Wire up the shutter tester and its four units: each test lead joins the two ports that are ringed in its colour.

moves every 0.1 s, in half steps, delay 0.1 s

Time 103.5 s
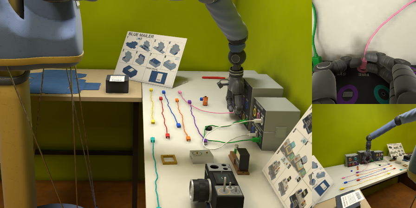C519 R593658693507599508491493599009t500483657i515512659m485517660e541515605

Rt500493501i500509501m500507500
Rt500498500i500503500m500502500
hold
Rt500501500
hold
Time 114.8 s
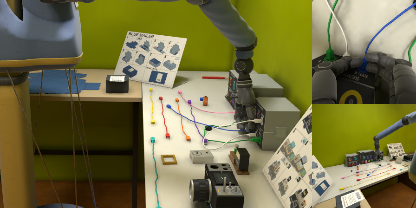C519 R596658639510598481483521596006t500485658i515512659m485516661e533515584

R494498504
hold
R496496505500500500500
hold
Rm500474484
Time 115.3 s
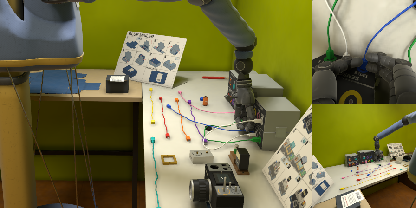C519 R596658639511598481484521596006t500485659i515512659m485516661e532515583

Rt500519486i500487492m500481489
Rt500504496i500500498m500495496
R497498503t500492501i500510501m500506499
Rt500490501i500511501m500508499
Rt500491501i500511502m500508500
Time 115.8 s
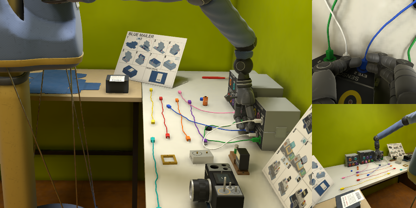C519 R596658640511598481483521596013t500481658i515516659m485518660e532515583

Rt500496500i500504501m500504500
R497496501t500500499m500501500
Rt500501500m500499500
Rt500501500
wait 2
R496480505t500499500i500501500m500501500
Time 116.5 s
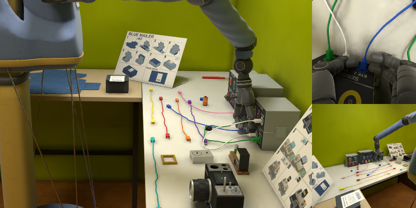C519 R596658640511598481483521596024t500476659i515523660m485523660e532515583

R491460507
R474436507
R455418504e483458474
R436402498e473448461
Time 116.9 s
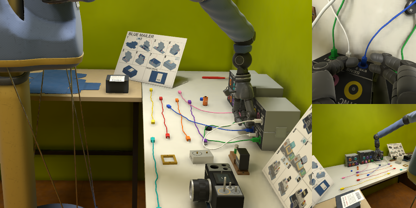C519 R594653640511598481483521596026t500475659i515523660m485523660e530511580

R426398502500498500500e468450457
R423416536502488501500e480460479
R429440575503478503500e502472512
R442472606503472503500e522486541
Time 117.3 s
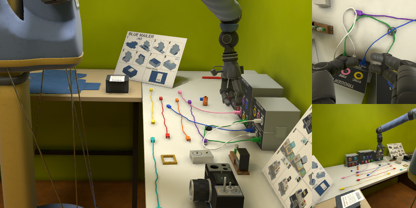C519 R579631643513598483480520596026t500475659i515524660m485524660e524499572

R456498625503466503500e537498564
R460508631503464503500e541506575
R461508629506464502500e537508573
R460508626506464502500e534510570
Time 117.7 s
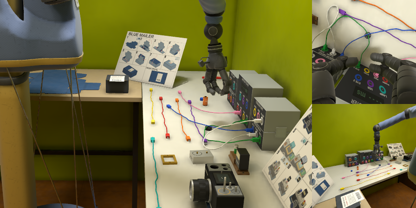C519 R568629668515598488457518588026t500475659i515524660m485524660e531497585

R460506626506464502500e533510578
R461506629506464502500e532512582
R462508627506464502500e528512585
R462508627506464502500
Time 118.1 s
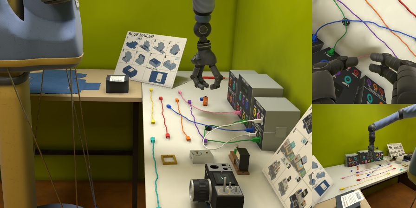C519 R560631696516599495434514574026t500475659i515524660m485524660e539498604

R462508627505464504500
R462506627505466504500e520516590
R462508627505466504500e517516593
R462506627505464504500e512516593
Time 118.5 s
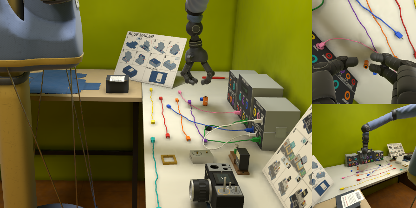C519 R552633724513599502416510554026t500475659i515524660m485524660e544501626

R463508625505464504500e508518592
R464508628505464504500e504518597
R464508628505464504500e499516603
R462508627503464503500
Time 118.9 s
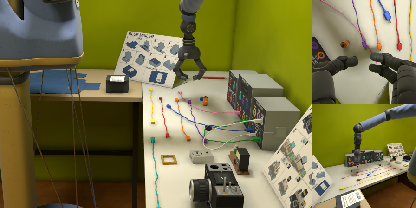C519 R545635749509599507406506532026t500475659i515524660m485524660e546503649

R463508623503466503500
R467516610503468503500
R473524588503470503500e488526579
R485530554503476503500e491520548
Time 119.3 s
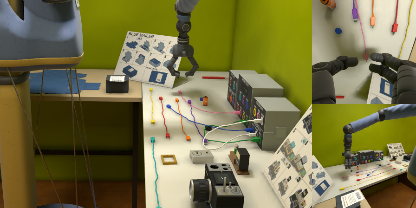C519 R537639779502599510400502503026t500475659i515524660m485524660e544507673

R493530523502486501500e497524523
R496518505502494501500e500520504
hold
hold
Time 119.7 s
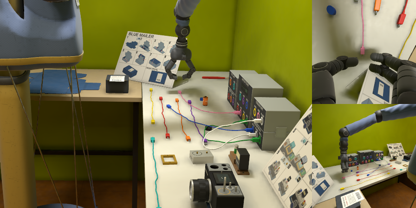C519 R535644787499599511400500490026t500475659i515524660m485524660e543510680

hold
R500514500500498500500
R503532499500496500500
R503550499500494500500e501528509
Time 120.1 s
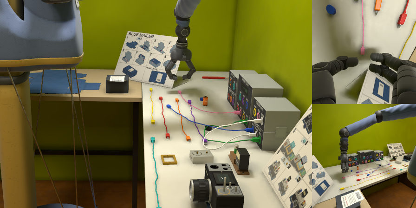C519 R535646787499599511401500489026t500475659i515524660m485524660e543512680

R503562497501492498500
R501562498501492498500
R498556499
R499538502
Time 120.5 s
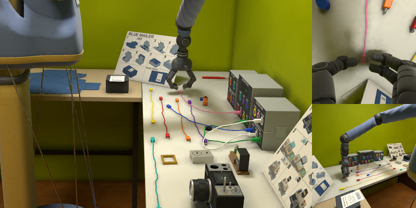C519 R536659786498599511401500484026t500475659i515524660m485524660e543519682

R499524502
R497512501
hold
R498502499
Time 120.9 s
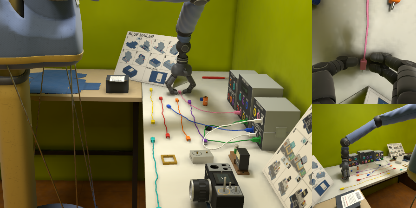C519 R536665786498599511401500484026t500475659i515523659m485524660e542523683

Ri500501502
Rt500505500i500498502m500496500
Ri500497502m500495500
R499500497m500495500
Rt500503500i500497501m500495500
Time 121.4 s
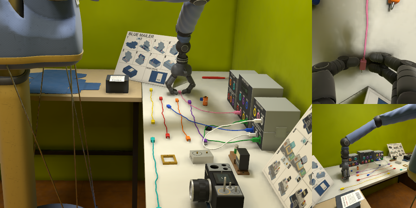C519 R536665786498599511401500484022t500477659i515522659m485522660e542523683

R498500499t500503500i500497501m500495500
Rt500503500i500497501m500495500
Rt500499500i500497502m500499500
Rt500498500i500497502m500501500
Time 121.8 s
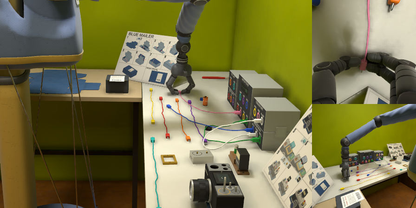C519 R536665786498599511401500484012t500482659i515517659m485516660e543523683

Ri500496501
Ri500496501
Ri500496501
Ri500496501
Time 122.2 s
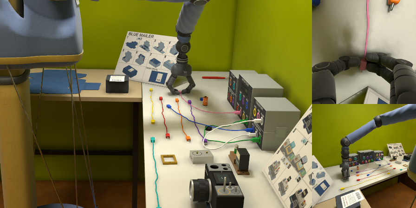C519 R536665786498599511401500484012t500480659i515512659m485517660e543523683

Ri500496501
Ri500496501
Ri500496501
Ri500496501
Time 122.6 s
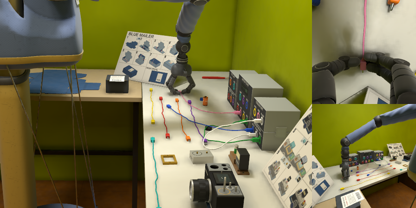C519 R536665786498599511401500484011t500479659i515508659m485517660e543523683

Ri500496501
Rt500505498i500499499m500497498
Rt500511495i500495497m500492496
Rt500516492i500491494m500488494
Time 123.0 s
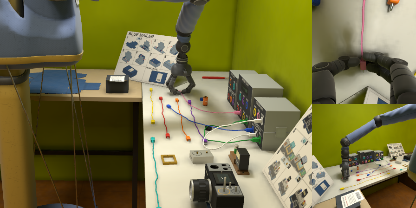C519 R536665786498599511401500484010t500479659i515506660m485517660e543523683

Rt500516492i500489494m500487494
Rt500515492
hold
Ri500488494
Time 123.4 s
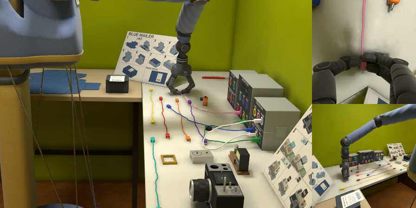C519 R536665786498599511401500484006t500482658i515506659m485515660e543523683

Rt500515491
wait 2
R497490501
R498476499
R500454489500504500500
R502436475500508500500t500512493i500490495m500490495
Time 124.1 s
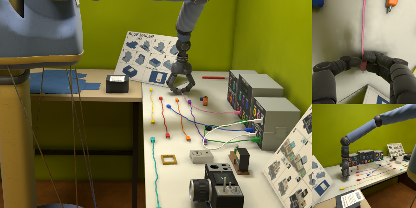C519 R536663785498599511401500484006t500482658i515506660m485515660e543522682

R508428447499516497500t500512494m500490496e512450442
R514432422499524497500i500491495e513448424
R516434412499528497500t500514493i500489494m500488495
R519434409499530497500t500515491i500488493m500487493
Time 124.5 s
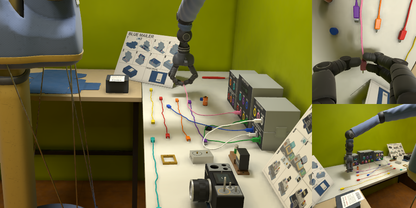C519 R538649774501599511400502496006t500482659i515506660m485516660e545511669

R518438408499530497500t500516491i500487493m500486493
R518440406497530497500e499458407
R519448400497532497500e494460407
R519458393497532497500e492472402
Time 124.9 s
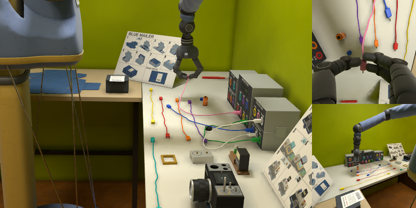C519 R543634751508599510403505522006t500482659i515506660m485515660e546502648

R522472386497532497500e490484401
R524488380496532499500e486492400
R523496378496534499500e483496398
R524498376495534496500e479498401
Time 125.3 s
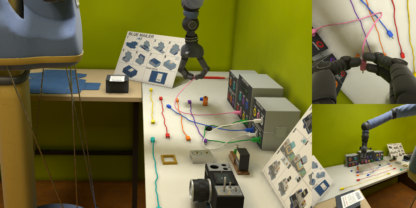C519 R549629725512599507411507545006t500482659i515506660m485515660e544497625

R525498379495532496500e476502400
R523498378494532498500e472504403
R524498376494534498500t500515492i500488494m500488494e468500407
R523498378496534499500t500513493i500490495m500489495e464500408
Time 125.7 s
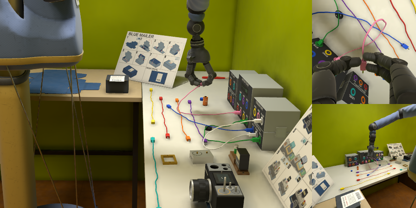C519 R554629697515599501426511566006t500482659i515506660m485515660e538497602

R522498380496532499500t500515491i500489493m500488494e460504406
R525496379495532496500i500488493m500487494e458506412
R525498379494534498500t500516490i500487492m500487493e456506416
R525498379494534498500t500517490m500486493e456510422
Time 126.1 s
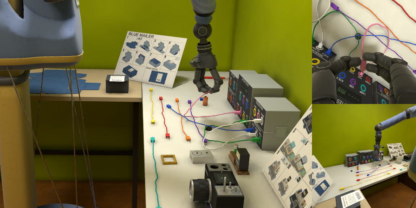C519 R560629669516599495445513582006t500482659i515506660m485515661e529496581

R525496379494532498500e453506425
R523498378494532498500e454510432
R529500385494534498500e460512443
R536506394494534500500e470510458
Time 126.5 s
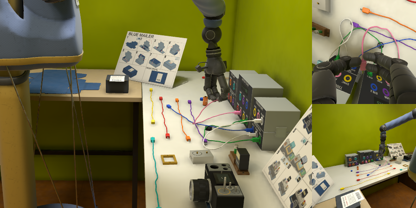C519 R565629645515598489464516592006t500482659i515506660m485515661e519498564

R548520424494532500500
R559530459494528498500
R563532489494520498500
R559526502496514499500
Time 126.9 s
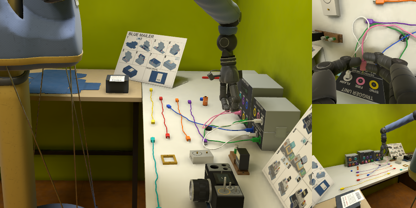C519 R578635627512598482490519598006t500482659i515506660m485515661e516501560

R547518506
R535510505e518508525
R516504502
hold
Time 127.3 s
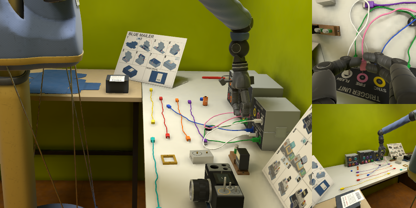C519 R588639627511597480494521598006t500482659i515506660m485515661e522503567

hold
hold
hold
hold
R505496504499504502500
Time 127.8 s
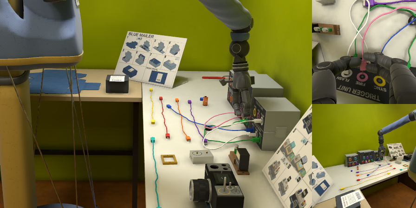C519 R588639627511597480494521598006t500482659i515506660m485515661e522503568

R513496505500508504500
R514498503500506504500
R511500500
R508500501
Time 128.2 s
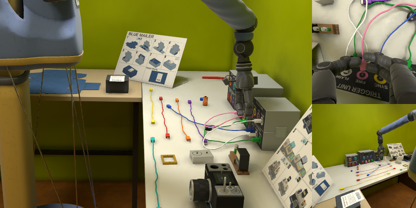C519 R591639628508598480497520598006t500482659i515506660m485515661e524504570

R507498503
R510496502
R512496503
R510496502
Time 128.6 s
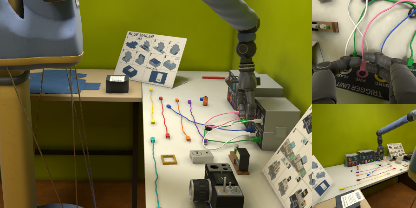C519 R593640627508598480497520598005t500482659i515506660m485515660e525504572

hold
hold
hold
R507496503t500524484i500482488m500481489
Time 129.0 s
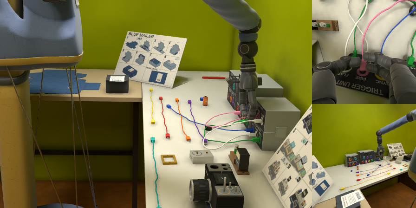C519 R594640628508598480497520598005t500482659i515506660m485515661e525504572

R516496502t500528479i500478484m500477485
R522494504i500477484m500476485
R525494503t500528479
R518496503
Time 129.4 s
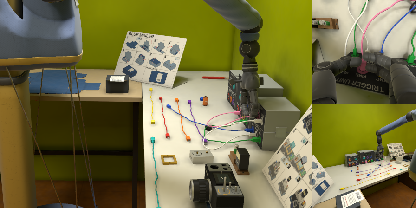C519 R596640627508598480497521598005t500483659i515505659m485514660e526505573

R518496503
hold
hold
R507496503
R497496503
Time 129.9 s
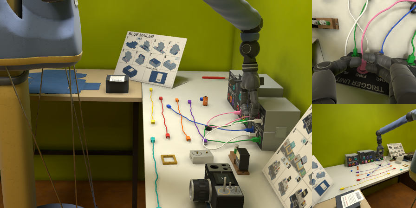C519 R596640627508598480497521598005t500483659i515505659m485514660e526505574

Re500498500
R497496503
hold
hold
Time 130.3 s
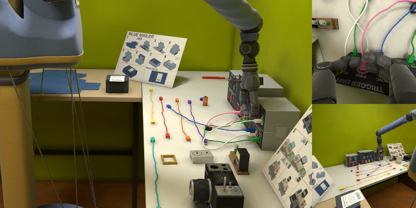C519 R596640628508598480497521598004t500483660i515505659m485514660e526504573

Rt500526481i500481487m500479487
Rt500514490i500495494m500490493
R499496502t500499498i500512500m500503499
Rt500493500i500517501m500508500
Rt500492501i500517502m500508500
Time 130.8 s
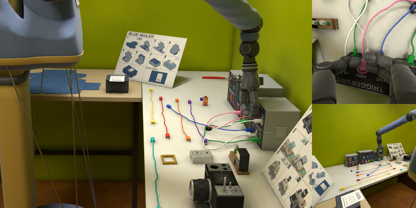C519 R596640628508598480497520598007t500482659i515509659m485516660e526504573

Rt500493500i500510501m500507500
Rt500498499i500503500m500503500
hold
Rt500501500m500499500
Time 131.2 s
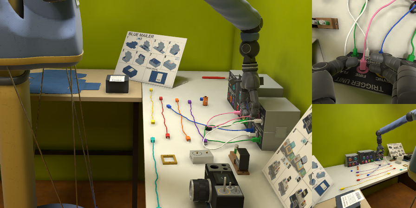C519 R596639628508598480497520598026t500475658i515523660m485524660e526504573

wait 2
R494480504m500501500
R486464507m500501500
R459452505
R426450501e473474465
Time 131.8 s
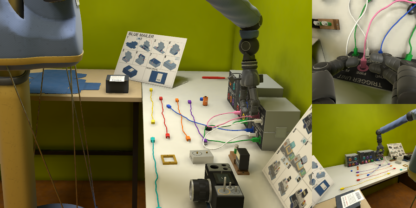C519 R595637628508598480497520598025t500475659i515523660m485523660e525502572

R397458508502508501500
R381474523503520503500
R378494541505530504500
R385508561507540503500e501514498
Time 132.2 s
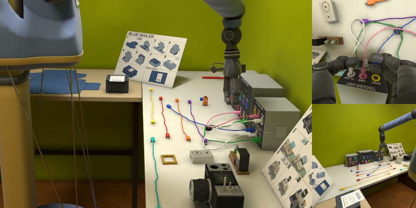C519 R574628630507598481504519598026t500475659i515523660m485524660e518498563

R385516570509546504500e509516510
R386516575509546504500e510520508
R384516574509546504500e511524511
R385516572510546502500e511528511
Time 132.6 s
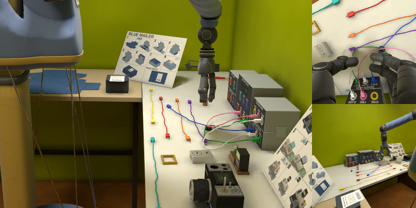C519 R549631644501599485534513593026t500475659i515523660m485524660e519501564

R385516572511546500500e512528513
R385516572511546500500e515528517
R384516574511546500500e519532523
R387518573510546497500e525536534
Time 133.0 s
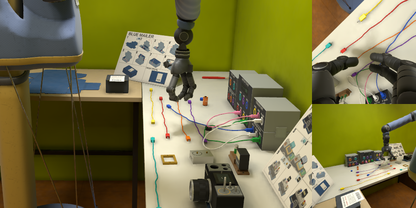C519 R525634659498600492564507576026t500475659i515523660m485524660e523506568

R399526565510544497500e526538538
R418532553507540499500e523542533
R448534533507530499500e512544518
R477534514504520500500
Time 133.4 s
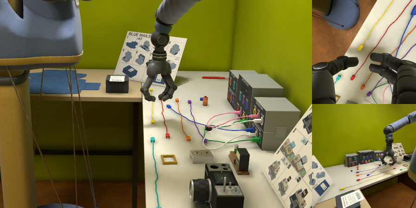C519 R503640673499600499586501551026t500475659i515523660m485524660e530513579

R492520503
hold
R497498501501500498500
hold
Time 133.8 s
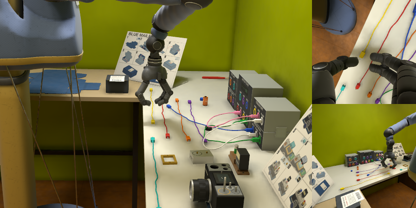C519 R500645675499600501590500544026t500475659i515523660m485524660e531518580

R497496503500500500500
hold
R497500501
R497512501496500499500
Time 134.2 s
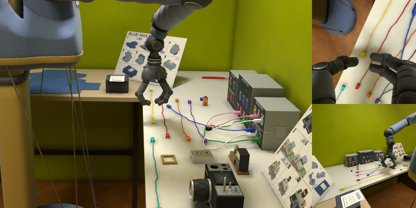C519 R500645675500600501590500543026t500475659i515523660m485524660e531518580

R496528500493500497500
R496548500488500493500
R494564500486500492500e528542565
R496562500490500494500
